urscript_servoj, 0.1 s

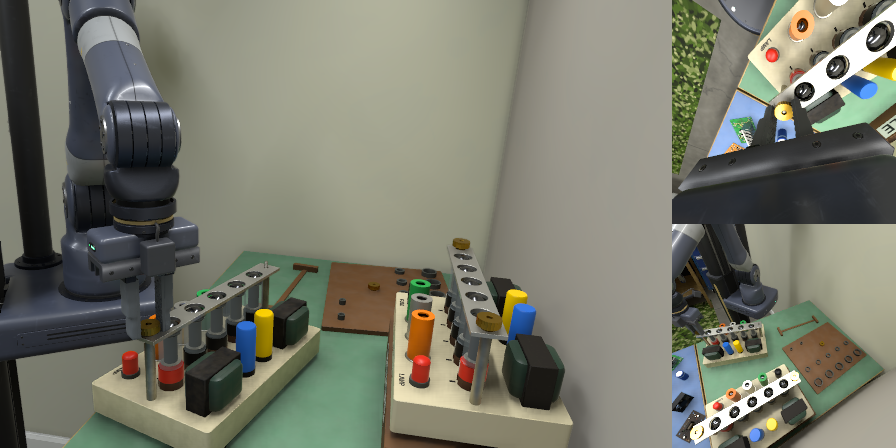R joints 86 25 90 0 65 169, 91 -420 954, 0 0 -100, 96 27 0, 24. Torso joints 449. Base. Camera 33 -991 1255, 44 85 -29, 89 -44 7
servoj([1.4950, 0.4371, 1.5676, -0.0021, 1.1322, 2.9462])
rq_move(198)
set_torso([0.449])
set_base([0.000, 0.000, 0.0000])

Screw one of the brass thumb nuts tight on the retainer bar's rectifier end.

servoj([1.4957, 0.4352, 1.5682, 0.0072, 1.1305, 2.9503])
rq_move(175)
